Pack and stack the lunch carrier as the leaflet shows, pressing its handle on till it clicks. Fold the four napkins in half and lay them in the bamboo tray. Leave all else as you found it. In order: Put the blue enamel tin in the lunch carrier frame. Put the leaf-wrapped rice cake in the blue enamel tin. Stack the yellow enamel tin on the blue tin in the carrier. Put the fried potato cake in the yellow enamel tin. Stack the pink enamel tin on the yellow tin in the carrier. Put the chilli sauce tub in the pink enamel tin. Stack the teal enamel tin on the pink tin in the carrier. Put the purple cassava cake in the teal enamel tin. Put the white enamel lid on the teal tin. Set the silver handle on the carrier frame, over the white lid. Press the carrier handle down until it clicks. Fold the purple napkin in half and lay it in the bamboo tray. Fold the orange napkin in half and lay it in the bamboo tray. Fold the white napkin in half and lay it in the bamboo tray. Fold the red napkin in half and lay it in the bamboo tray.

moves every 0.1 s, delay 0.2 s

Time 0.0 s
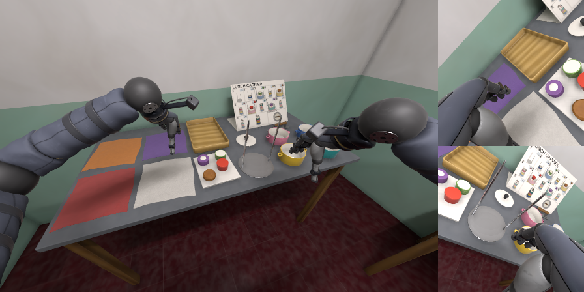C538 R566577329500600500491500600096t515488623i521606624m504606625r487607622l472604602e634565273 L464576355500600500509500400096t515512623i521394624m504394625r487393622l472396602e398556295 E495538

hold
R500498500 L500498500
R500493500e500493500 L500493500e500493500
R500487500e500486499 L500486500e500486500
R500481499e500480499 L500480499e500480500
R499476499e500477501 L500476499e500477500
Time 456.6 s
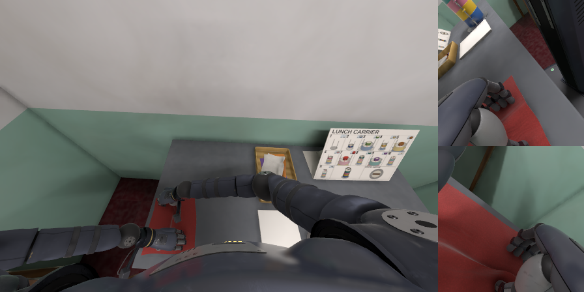C554 R443693298497600500400497507049t515515624i521579626m504579625r488580622l473582609e542616294 L453693255501600500400501506062t515493624i521418626m504415625r488415622l473414609e376588248 E491554

L508503499t501478498i500506499m500504500r500504500l500504500
L509503499i500504500m500504501r500504500l500503500
L510503498t501477497i500503500m500503500r500503500l500503500
L511503498t501476497i500503500m500503500r500503500l500503500
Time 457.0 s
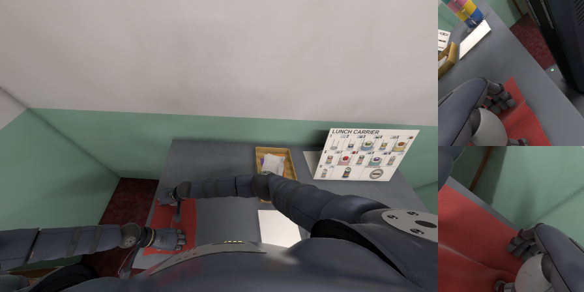C554 R443693298497600500400497507050t515514624i521579626m504579625r488580622l473582609e543616294 L453693256501600500400501507053t515491624i521425625m504420625r487420622l473419609e376588248 E491554

hold
Lt501477497i500503500m500503500r500503500l500503500
Lt501480498i500501500r500503500
Lt500484499i500499500m500501500r500503500l500502500
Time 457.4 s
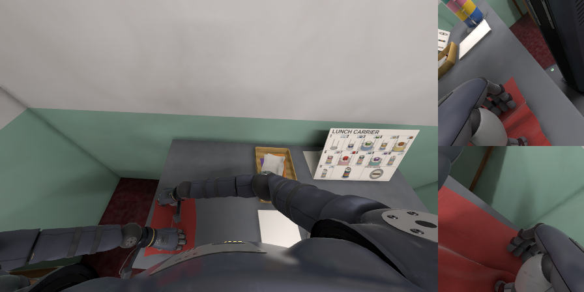C554 R443693298497600500400497507050t515514624i521579626m504579625r488580622l473582609e543616294 L454693256501600500400501507046t515487624i521429625m504424625r487425622l473423609e376589247 E491554

Lt500487499i500498500l500502500
Lt500488499i500497500m500499500
Lt500489499i500497500m500498500r500499500l500499500
Rt500500501 L505503498t500494500i500495500m500496500r500495500l500495500
L504503498t500501500i500491500m500493500r500490500l501493500
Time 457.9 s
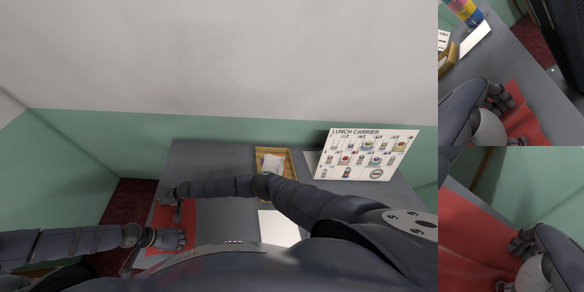C554 R443693298497600500400497507050t515514624i521579626m504579625r488580622l473582609e542616294 L454693256502600500400502507048t515488624i521426625m504424625r487427622l473425609e376589247 E491554

L502503498500500498500t500499500i500494500m500496500r500492500l500493500
L501503498t500504500i500492500m500493500r500491500l500491500
L499503498t500502501i500497501m500497501r500497500l499495500
Rt499498500 L498503499t500509501i500493501m500493501r500493500l500496499
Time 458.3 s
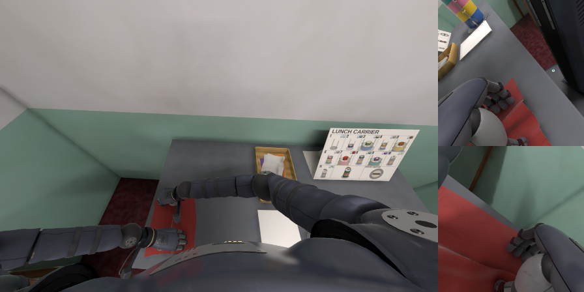C554 R442693298497600500400497507049t515515625i521579626m504579625r488580622l473582609e542616294 L454693255502600500400502507055t515489624i521418625m504418625r487418622l473417610e376588248 E491554

L497503499t500507500i500499500m500499500r500499500
L497504499t500516500i500494500m500493500r500493500l500493498
Rt499498499 L496504499t500514500i500499500m500498500r500498500l501500500
L495504499t500524498i500492500m500492500r500492500l500494498
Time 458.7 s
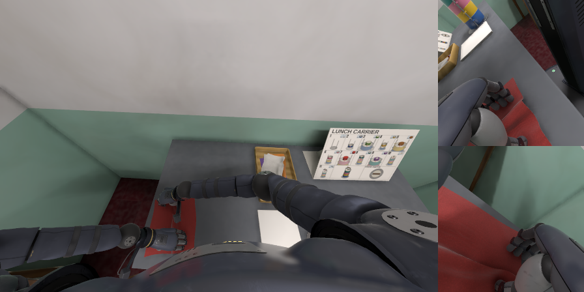C554 R442693298497600500400497507049t515515625i521579626m504579625r488580622l473582609e542616294 L453693255503600500400503507060t515487624i521412626m504412625r487412622l472410609e375587249 E491554

Rt499497500 L494505499t500521498i500499500m500499500r500499500l500499500e499500498
Rt499497500 L494505499t501529496i500493500m500494500r500494500l499493497
Rt499497500 L494504498t501528495
L495501499t501528494
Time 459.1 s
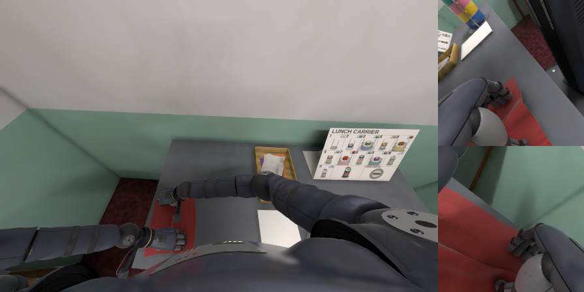C554 R442693298496600500400497507049t515515624i521579626m504579625r488580622l473582609e542616294 L452693256503600500400503507070t515492625i521407626m504407626r487407622l472406607e375587248 E491554

Rt499497500 L499496499499500498500t501511497m501500500r500500499l501500500
L500493499499500498500t500486504i500503501m500503500r500505499l501504502
Rt499498501 L500493500500500498500t500474506i500507501m500505500r500505500
L500496500500500498500t499494502i500500499m500499500r500498500l500499499
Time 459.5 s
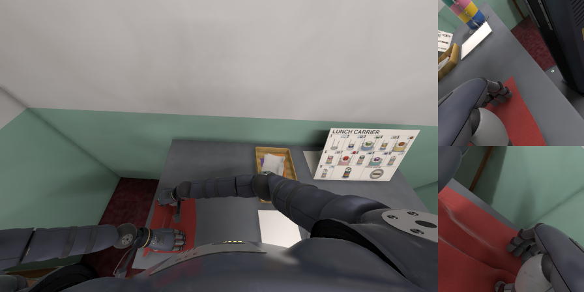C554 R443693297497600500400497507051t515513624i521579626m504579625r488580622l473582609e543616293 L451692255504600500400504507096t516519621i521402626m504403626r487403622l472402606e375586248 E491554

Rt499498501 Lt499499500i500496499m500499500
Li500496499m500496500r500496500
hold
Lt500499500i500503500m500503500r500504500l499500500
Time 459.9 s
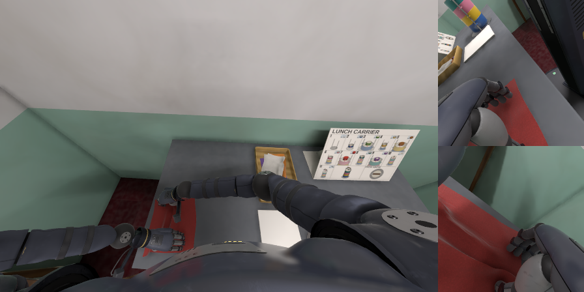C554 R443693298497600500400497507050t515514625i521579626m504579625r488580622l473582609e542616294 L451691255506600500400506507086t515505625i521403626m504405626r487403621l473405607e374585246 E491554

L498501501500500499500t500497500i500505500
L495502501500500497500t500494500m500504500r500505500l499503501
L495502500t500492500i500504500m500504500r500505500e499501493
L496502500500500499500t500495500i500504500m500505500r500505500l500502501e500501497
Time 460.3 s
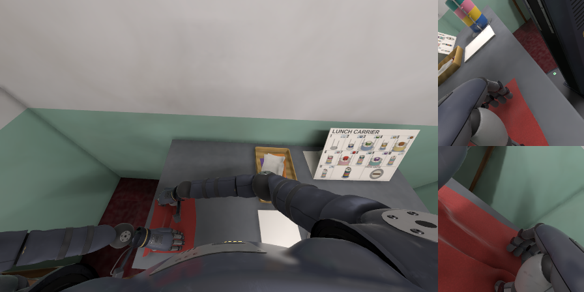C554 R443693297497600500400497507050t515514625i521579626m504579625r488580622l473582609e542616293 L450691255507600500400507507081t515502625i521407626m504407626r487406621l473408608e373585246 E491554

Rt499498500 L497502501500500498500i500504500r500505500e500502495
L497502501t500498500i500504500m500504500e500503492
L498502501500500498500e500503493
L499503500500500498500
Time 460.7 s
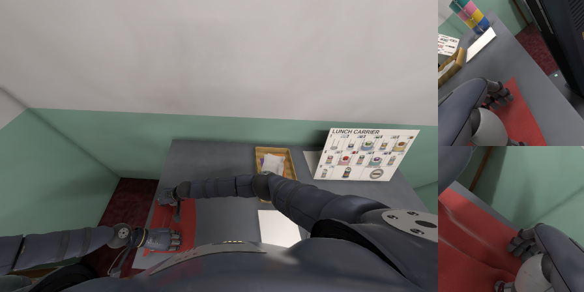C554 R443693297497600500400497507050t515514625i521579626m504579625r488580622l473582609e542616293 L449692255510599500401510507069t515496625i521411625m504412626r487412622l473411609e373585243 E491554

Lt500498500
L500504501500500498500t501500500i500501500r500504500l500498499
Rt499498499 L500504501t501495500i500504500m500502499r500506500l500499500
L500504500t501487500i500507500m500505499
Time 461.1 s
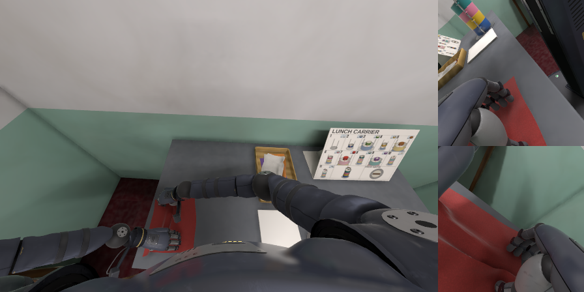C554 R443693298497600500400497507050t515514625i521579626m504579625r488580622l473582609e542616294 L448692255512599500401512507066t514495625i521413625m504413626r487413622l473411609e373586241 E491554

L503504500t501482499i500509499m500506499r500503500
L507504500t500499500i500497500m500498501r500495500l500501500
Rt499498501 L510504499m500496501l500501500
L512503499
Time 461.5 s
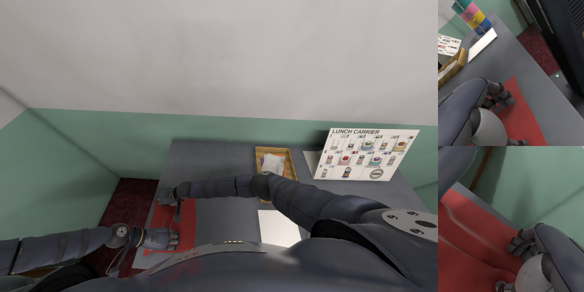C554 R443693298497600500400497507050t515514624i521579626m504579625r488580622l473582609e543616294 L448692256512599500401512506057t515493625i521421625m504419625r487419622l473410609e373586240 E491554

L511503500t501495500
L510503500t501491501
L511503499t501488501
L512503499t501485501
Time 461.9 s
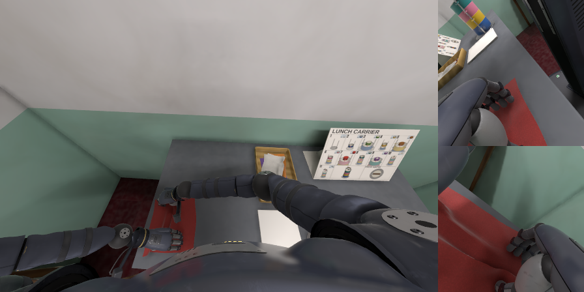C554 R443693298497600500400497507050t515514624i521579626m504579625r488580622l473582609e542616294 L451692255511599500401511506073t515502624i521414626m504414626r487414622l473411609e374586242 E491554

L513503499t501481500
L514503499t501479500
L514503499499501497500t501476500
L515503499t502476499
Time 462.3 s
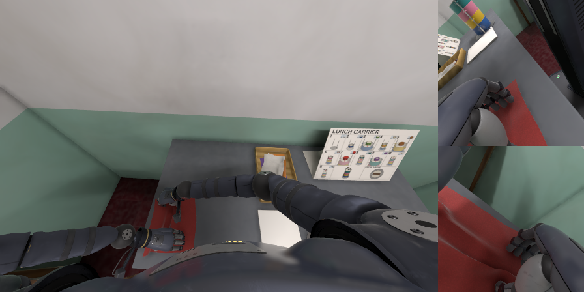C554 R443693298497600500400497507050t515514624i521579626m504579625r488580622l473582609e543616294 L453692255511599500401510506074t514503624i521414625m504414626r487414622l473411609e375587246 E491554

L514502499t502474499
Lt502474498
Lt502477498
Rt499499500
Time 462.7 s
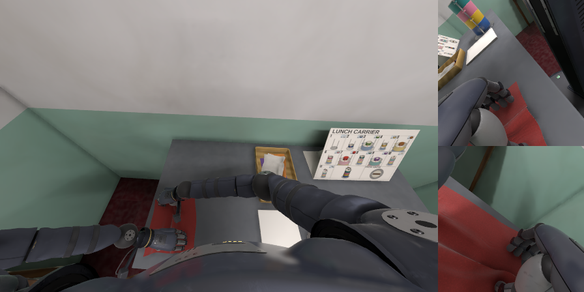C554 R443693298497600500400497507050t515514624i521579626m504579625r488580622l473582609e543616294 L455692255511599500401510507066t515495624i521414625m504414626r487414622l473411609e375587248 E491554

Lt501488499
Lt500496500
Lt500502501
Lt500504502
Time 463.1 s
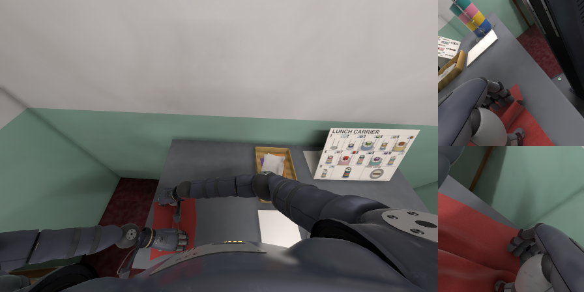C554 R443693297497600500400497507050t515514624i521579626m504579625r488580622l473582609e542616294 L456692255512599499401513507047t516476622i521414625m504414626r487414622l473411609e376589247 E491554

Lt500507502
Lt500510502
Lt500513501
Lt500515501
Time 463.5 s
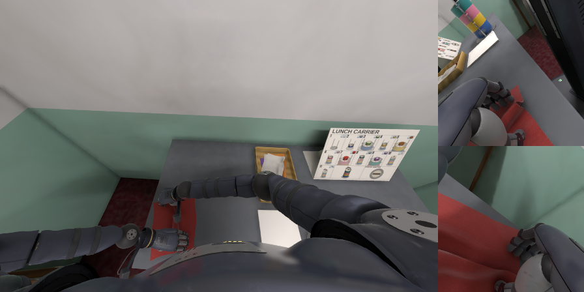C554 R443693298497600500400497507049t515515624i521579626m504579625r488580622l473582609e542616294 L457692255513599499401513507049t516479624i521414625m504414626r487414622l473411609e376589246 E491554

Lt500517501
Rt498498501 Lt500518500
Lt500519500
Lt500520499
Rt499497500 Lt500519499
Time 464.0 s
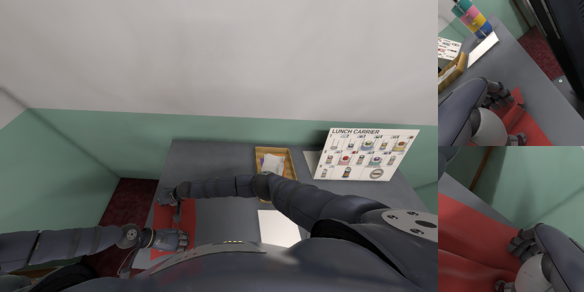C554 R442693298497600500400497507049t515515624i521579626m504579625r488580622l473582609e542616294 L457692255513599499401513507054t516484625i521414625m504414626r487414622l473411609e375589246 E491554

Lt500521498i500498500m500498500r500498500l500498500
L495504501t500521498
L493503501500500499500t500523497i500496500m500496500r500496500l500498500
Rt499496500 L492503501t499522497l500498499
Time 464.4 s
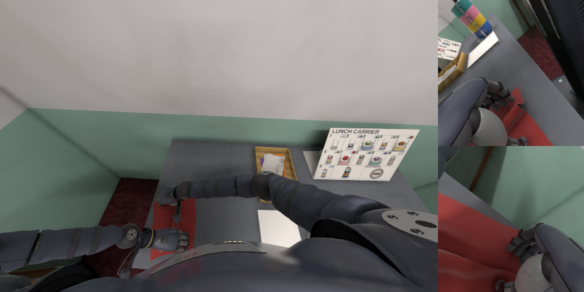C554 R442693298497600500400497507049t515515625i521579626m504579625r488580622l473582609e542616294 L457692255513599499401513507061t516490625i521414626m504414626r487413622l473411609e375589247 E491554

L492504501500500498500t500521496i500496500m500496500r500497500l500497499
L492504501i500498500r500498500
L492504501t500517496i500497500m500497500r500497500l499495498
L492503502500500499500
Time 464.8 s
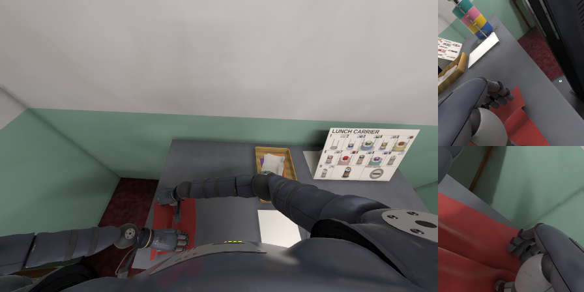C554 R442693298497600500400497507049t515515625i521579626m504579625r488580622l473582609e542616294 L456691255515599499401515507076t515501624i521410626m504410626r487409622l473410609e375589244 E491554

L492503502500499498500i500497500m500497500r500496500l500497499
L493502501t501507498
L493502501i500496500m500497500r500497500l500495498
L494502501499500498500t502503499
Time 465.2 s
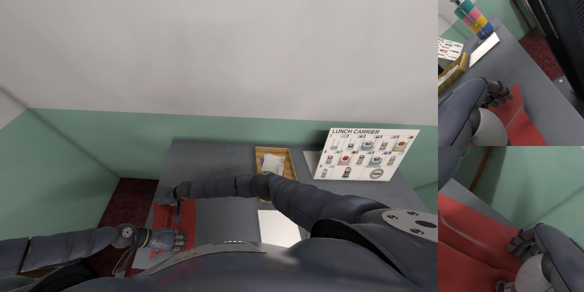C554 R442693297497600500400497507050t515514625i521579626m504579625r488580622l473582609e542616294 L454691255516599499401516507088t514510622i521407626m504406626r487406622l473407608e374588241 E491554

L493502501i500497500m500496500r500497500l500497499
L493502501t502503499
L493502501500500499500t502506499i500497500m500496500r500496500l500498499
L493502500t502505500
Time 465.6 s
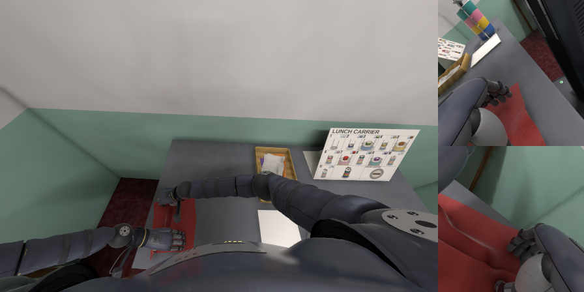C554 R442693297497600500400497507050t515514625i521579626m504579625r488580622l473582609e542616294 L452691255517599499402517507091t514508623i521402626m504403626r487403622l472402606e374588239 E491554

L493502501500500499500i500498500l499497498
L493502501t502504500i500498500m500498500r500498500
L493503501500500499500
Ll500497498
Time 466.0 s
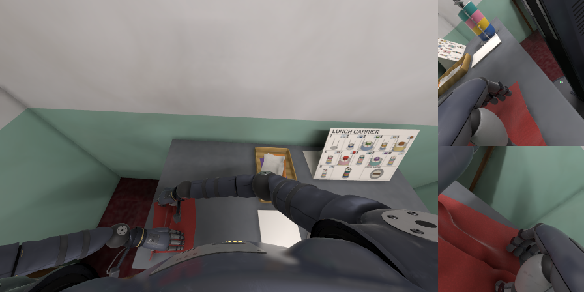C554 R442693298497600500400497507050t515514625i521579626m504579625r488580622l473582609e542616294 L450691255518598499402518507092t515506624i521399626m504399626r487399622l472401605e373587237 E491554

L496503501
Rt499496500
Lt501509497l499496498
Lt501510497
Lt500503500r500504500l499500500
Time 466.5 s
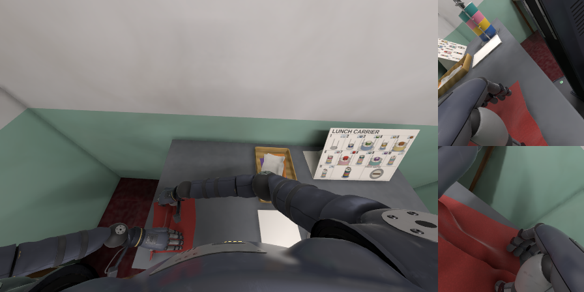C554 R442693298497600500400497507050t515514624i521579626m504579625r488580622l473582609e542616294 L449691255519598499402519507091t516504625i521398626m504398626r487397622l473402605e373587236 E491554

Lt500496501i500502501m500502500r500505500l500502501
L497504500t500490502i500504501m500503500
Lt500485502i500507502m500505500
Lt500488501m500503500
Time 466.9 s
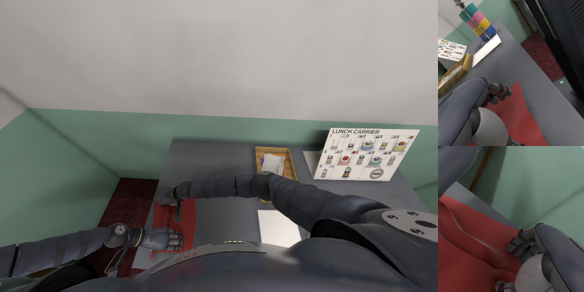C554 R442693298497600500400497507050t515514624i521579626m504579625r488580622l473582609e542616294 L448691255518598499402518507088t515502625i521400626m504399626r487401622l473403606e373587236 E491554

Lt501487501i500504501m500503500r500501500
L502504501499500499500t500491500i500501500m500501500
Lt501488500i500502500m500501500l499500500
Rt499497500 L502504500t500491500i500500499r500501500
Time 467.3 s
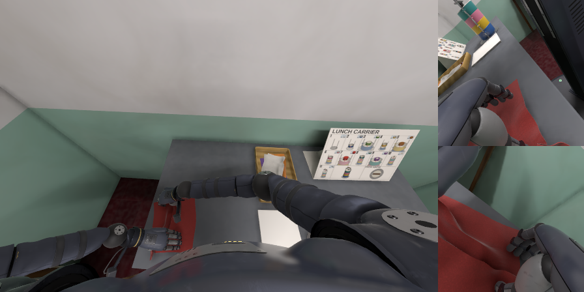C554 R443693298497600500400497507050t515514624i521579626m504579625r488580622l473582609e542616294 L448691255517599499402517507079t515498626i521406627m504403626r487402622l473403606e373586236 E491554

L501504500500501499500t500487501i500500499m500502500r500502500
L500504500t500490501i500497499m500501500l500499500
L500504501t501488500i500498499m500502500l500499500
L499505501t500492500i500495499m501500500
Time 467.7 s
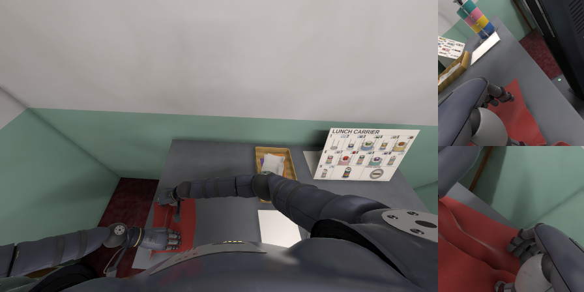C554 R443693298497600500400497507050t515514624i521579626m504579625r488580622l473582609e542616294 L447691255516599499401516507074t515497626i521411628m504404626r487404622l472405607e373586237 E491554

L499505500500500499500t500489500i500497499m500501500
L500505500t500492500i500496498r500502500l500501500
L500505500t500490500i500498499m500502500
Rt499497500 L499505501t501493500i500496498r500502500
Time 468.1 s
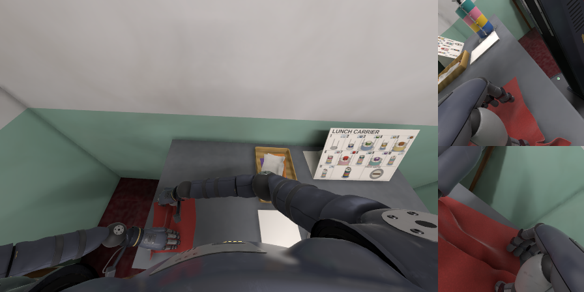C554 R443693298497600500400497507050t515514624i521579626m504579625r488580622l473582609e542616294 L446691255515599499401515507068t515492626i520413629m504405626r487405622l472405607e372586237 E491554

L499505500500500499500t501491500i500498498m500502500r500502500l499498499
L500505500500500501500t500491499i500499498m500503500r500502500l499498500
Rt499498500 L501506500500501503500t501490499i500502498m500503500r500503500l499499500
L503506500500501504500t501489498i500503498m500505499r500505500l500502501e502501514
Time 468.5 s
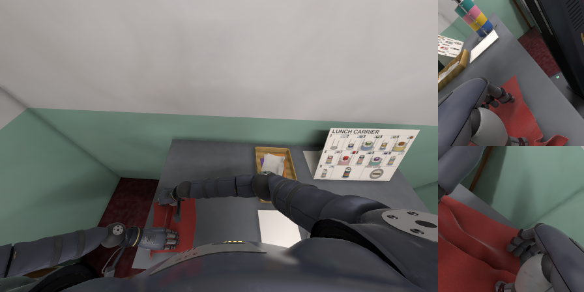C554 R443693298497600500400497507050t515514624i521579626m504579625r488580622l473582609e542616294 L445691256514599500401514506064t515489626i520413629m504407626r487407622l473409609e372585236 E491554

L504505500500500504500t501487498i500506499m500507499r500507500l500506501
L504505500500500503500t501486498i500507499m500508499r500508500l500507501
L504504500500500502500t501484498i500507499m500508500r500508500l500507500
Rt499498501 Lt501483498i500507499m500507500r500507500l500506500
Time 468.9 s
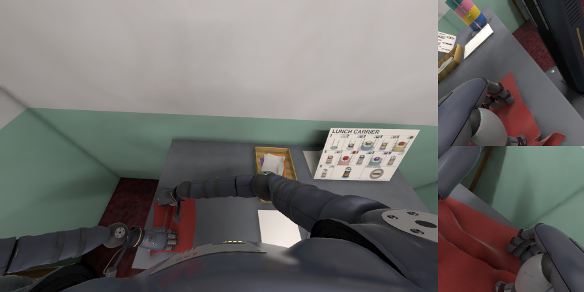C554 R443693298497600500400497507050t515514624i521579626m504579625r488580622l473582609e542616294 L444692256506600500400506507055t515485624i520417626m504413625r487413622l473411609e372584242 E491554

Lt501486498m500505500r500506500l500506500
L506503500t501487499m500504500r500505500l500505500
L508503500t501490499i501500500r500504500l500504500
L509503499t500491499i501499500m500501500
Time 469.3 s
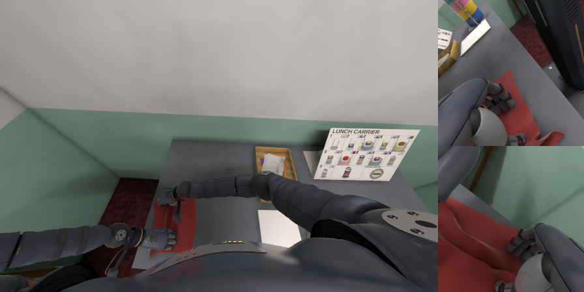C554 R443692298497600500400497507050t515514625i521579626m504579625r488580622l473582609e543616294 L444693256503600500400503507044t515483624i520426625m504422625r487422622l472420609e373583244 E491554

L510503499t500494499i500498500r501500500l500499500
L510503499t500494499i500501500r500504500l500503500
Rt499498500 L510503500t501486499i500505500m500502500
L509503500t501478497i500508499m500503499
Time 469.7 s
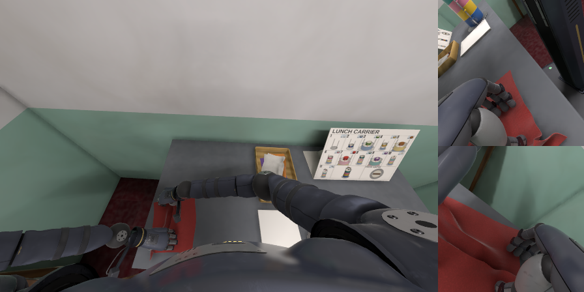C554 R443692298497600500400497507050t515514625i521579626m504579625r488580622l473582609e542616294 L445693256503600500400502507047t515487624i521425625m504424625r488425622l472424609e373583246 E491554

Lt501475497i500507499m500503500
L509502499m500502500
L510502499l500501500
L510503499499500496500t502479497i500503500m500503500r500502500l500503500
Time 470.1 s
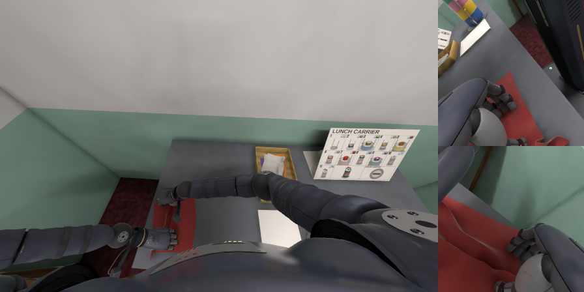C554 R443692298497600500400497507050t515514625i521579626m504579625r488580622l473582609e543616294 L446693256502600500400502506045t515489624i521432624m504427624r487429622l472427609e373584247 E491554

L507502499t501484497i500504499m500504499r500504500l500504500
L507502499
Lt501488498i500504500m500504500r500504500l500504500
Rt499498500 Lt500497500i500501501m500502501r500503500
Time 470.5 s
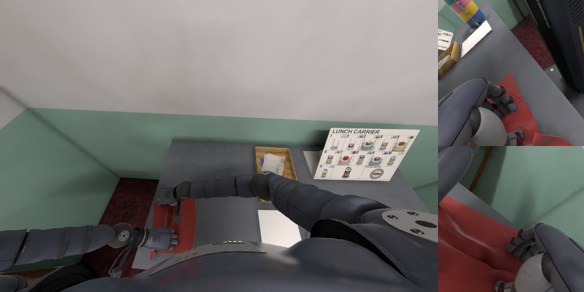C554 R443692298497600500400497507050t515514625i521579626m504579625r488580622l473582609e543616294 L448693255504600499400504506024t515472623i521436624m504430624r487431622l472429609e374584246 E491554

Lt500503502m500502501r500504500l500504500
Lm500502501r500504500l500504500
Lt500504501m500501500
L498501500t499507502i500497501m500499500r500499500l500499500
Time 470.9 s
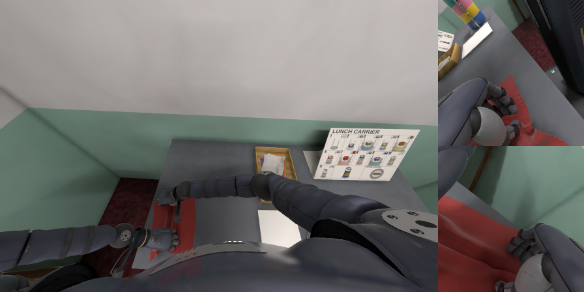C554 R443692298497600500400497507050t515514624i521579626m504579625r488580622l473582609e542616294 L449693255506600499400506506012t516464622i521439624m504434625r487436622l472434610e374586246 E491554

L496501501t499510502i500493501m500496500r500494500l500494500
L494501501t499515502i500489501m500493501r500489500l500490500
L494502501t499513502i500494500m500496500r500493500
L494502501t499518502i500493500m500494500r500492500l501492500
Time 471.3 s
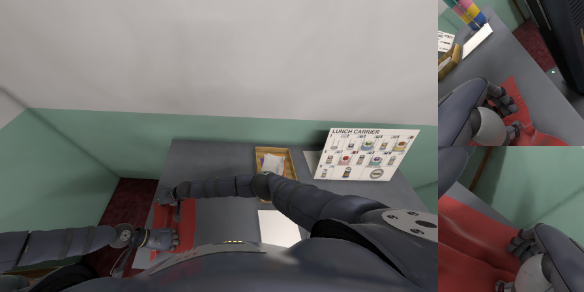C554 R443692297497600500400497507050t515514624i521579626m504579625r488580622l473582609e542616294 L449693255506600499400506506016t516465622i521436625m504433625r487436622l472434610e374585245 E491554

L493502501t500517502i500497500m500497500r500496500l501496500
L493502501t500521501i500495500m500495500r500495500l500495500
Rt498498500 L493503501500500501500t500521501
L493503500t499521500i500496500m500497500r500496500l500496500
